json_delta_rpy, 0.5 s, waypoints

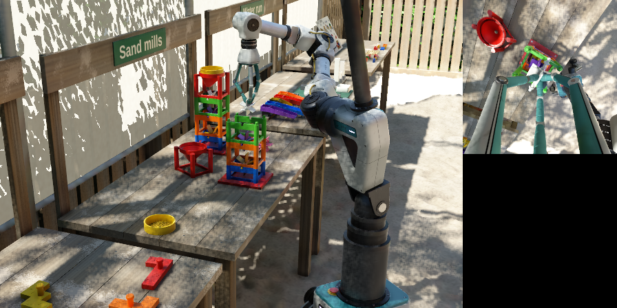R 235 -471 321, -1 -1 -100, -68 73 0, 0, tips 0 -8 199, 4 3 199, -4 3 199. Base. Camera 1251 1480 903, -41 -85 -34, -90 44 0

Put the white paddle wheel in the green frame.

{"arm": {"position": {"x": 2.2, "y": 1.9, "z": -33.6}, "rotation": {"roll": 0.3, "pitch": -0.5, "yaw": -0.1}, "grip": 0.10, "thumb": {"thumb_x": 0.0, "thumb_y": 16.0, "thumb_z": -6.0}, "index": {"index_x": -18.6, "index_y": -11.3, "index_z": -9.6}, "middle": {"middle_x": 19.5, "middle_y": -11.9, "middle_z": -9.7}}, "base": {"forward": 0.0, "left": -0.2, "turn_left": 0.0}}
